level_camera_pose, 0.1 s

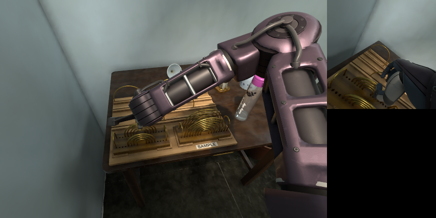R -81 397 329, -10 99 5, -18 -7 98, 7, tips 15 25 90, 15 54 91, 6 36 60, -8 34 52, -18 32 49. Base. Head -12 46. Camera 1246, 0 72 70, 100 0 0
R480599332490599505482493598007t500500500i500500500m500500500r500500500l500500500 B500500500 E500500

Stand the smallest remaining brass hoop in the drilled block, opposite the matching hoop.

R482595338488599505482493598008m500500502r500500502l500500501
